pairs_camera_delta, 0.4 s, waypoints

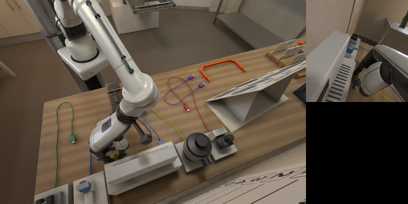R -139 207 512, 6 75 66, -97 20 -14, 3, tips 17 49 175, 23 83 178, 10 64 89, -14 61 80, -31 59 72. Base. Camera 604, 0 -57 -82

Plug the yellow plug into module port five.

position x=+0 y=-2 z=+0 rotation rx=-0.4 ry=-0.1 rz=-0.5 grip=+3 thumb thumb_x=+1 thumb_y=-1 thumb_z=+0 index index_x=+0 index_y=+1 index_z=+0 middle middle_x=+0 middle_y=+0 middle_z=+0 ring ring_x=+0 ring_y=+0 ring_z=+0 little little_x=+1 little_y=-1 little_z=+0 | base forward=+0 left=+0 turn_left=+0.0
